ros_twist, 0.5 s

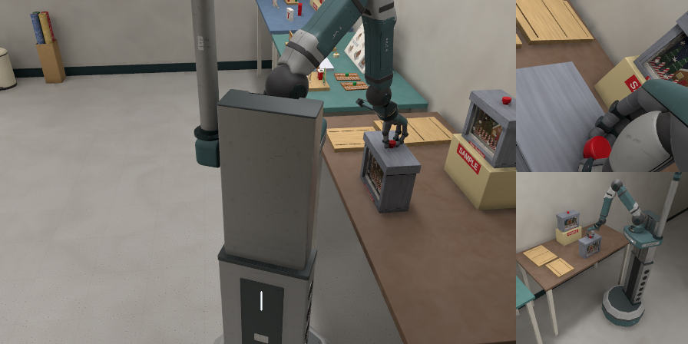R 396 -293 211, -1 1 -100, 72 -69 -1, 21, tips 15 27 124, 22 63 125, 4 63 125. Base. Camera -1040 -270 974, 80 25 -54, 30 -95 0

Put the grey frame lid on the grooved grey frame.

twist: {linear: {x: 0.002, y: -0.002, z: -0.024}, angular: {x: 0.01, y: 0.01, z: 0.00}}
gripper: {position: 0.006}
thumb: {thumb_x: 0.000, thumb_y: 0.000, thumb_z: 0.000}
index: {index_x: 0.000, index_y: 0.000, index_z: 0.000}
middle: {middle_x: 0.000, middle_y: 0.000, middle_z: 0.000}
cmd_vel: {linear: {x: 0.000, y: 0.000}, angular: {z: 0.000}}
